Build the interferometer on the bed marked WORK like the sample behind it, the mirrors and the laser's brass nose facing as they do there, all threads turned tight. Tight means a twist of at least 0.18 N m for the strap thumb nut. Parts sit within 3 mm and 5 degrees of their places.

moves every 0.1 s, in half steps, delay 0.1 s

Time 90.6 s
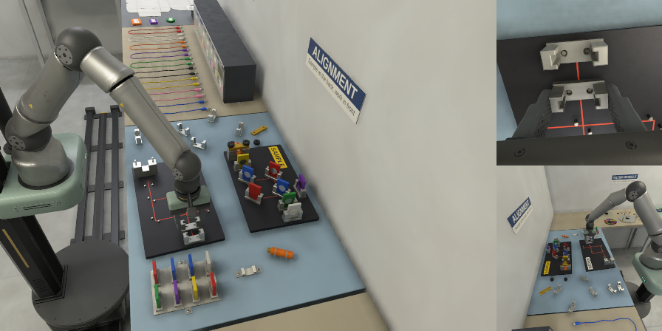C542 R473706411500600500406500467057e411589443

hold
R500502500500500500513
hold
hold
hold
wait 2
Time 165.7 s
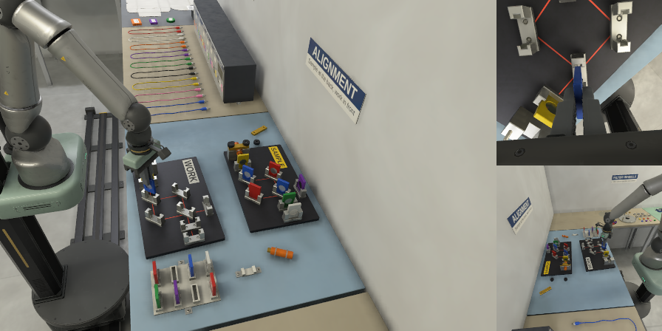C542 R438689437501600500457500410007e373569454

hold
R499504498
R500508500
R500510500
R498508501
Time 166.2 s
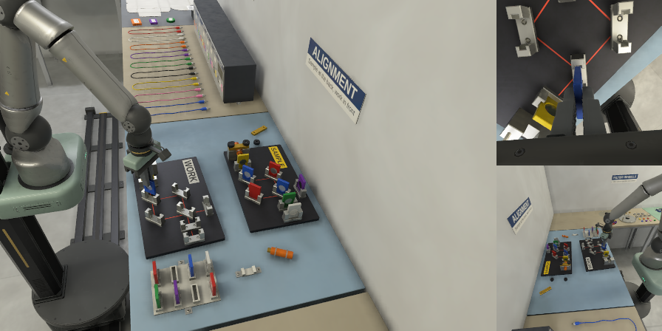C542 R438691437501600500457500410007e374570454

R498508501
R500508500
R500510500
R500510500
R500510500
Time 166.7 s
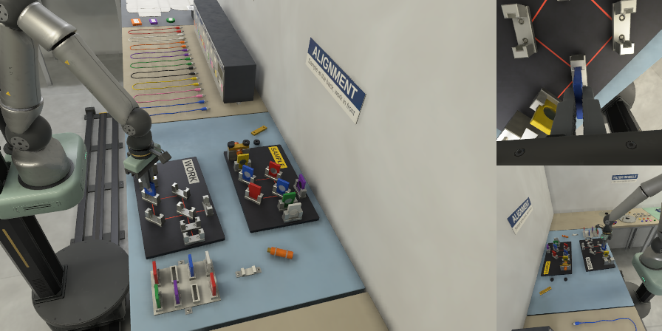C542 R438694437501600500457500410007e376570454

R500508500
R500508500
R500510500
R500510500
R500508500
